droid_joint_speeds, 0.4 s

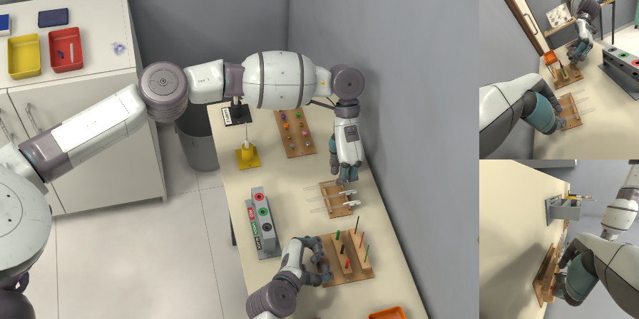R joints 114 53 -89 118 24 -33 -6, 812 -79 847, 85 -5 -52, 9 99 6, 4, tips 24 41 133, 27 76 135, 9 54 93. L joints 131 20 -108 39 -36 81 102, 938 134 858, -12 -1 -99, 4 100 -1, 4, tips 22 -41 154, 24 -75 155, 9 -54 93. Torso joints 278. Base. Camera 416 -693 2241, 17 56 -81, 94 -34 -3

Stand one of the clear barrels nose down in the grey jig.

[0.00, 0.00, 0.00, -0.01, 0.00, 0.01, 0.00, 0.97, 0.000, 0.000, 0.000, 0.000, 0.000, 0.000, 0.000, 0.000, 0.000, -0.01, -0.02, 0.00, -0.03, 0.00, 0.02, 0.00, 0.97, 0.000, 0.000, 0.000, 0.000, 0.000, 0.000, 0.000, 0.000, 0.000, 0.000, 0.000, 0.000, 0.000]
